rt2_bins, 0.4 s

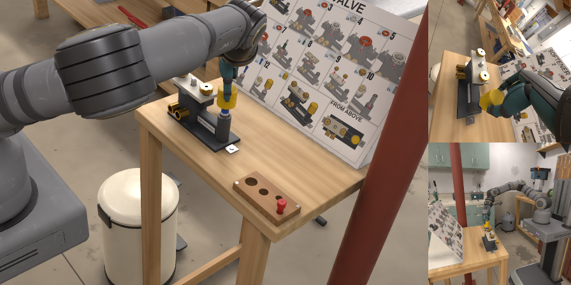R 526 -18 133, 0 0 -100, 71 70 0, 21, tips 11 16 105, 13 61 105, 5 38 52. Base. Camera -52 -610 644, 54 57 -62, 77 -64 7

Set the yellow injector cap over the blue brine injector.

0 128 129 109 128 128 128 237 128 128 128 128 128 128 128 128 128 128 128 128
